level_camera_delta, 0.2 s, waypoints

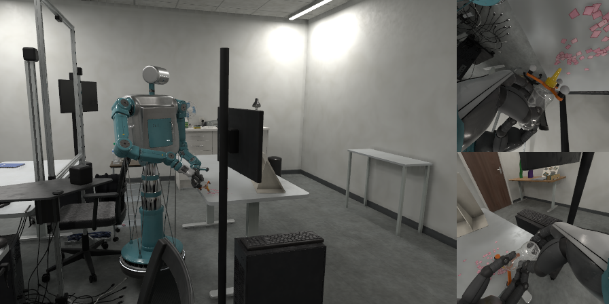R -186 517 1961, 49 71 50, 63 10 -77, 25, tips 14 28 123, 25 71 125, 6 65 123. L -165 540 1992, 52 -3 -85, 50 -80 33, 19, tips 14 -32 123, 23 -67 125, 7 -65 124. Base. Camera 626, 0 17 99, 100 -1 0

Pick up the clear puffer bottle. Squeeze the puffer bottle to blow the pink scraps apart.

R497499499500503500491t500500500i500501500m500500500 L497501500500503500499t500499499i500500499m500499499 B500500500
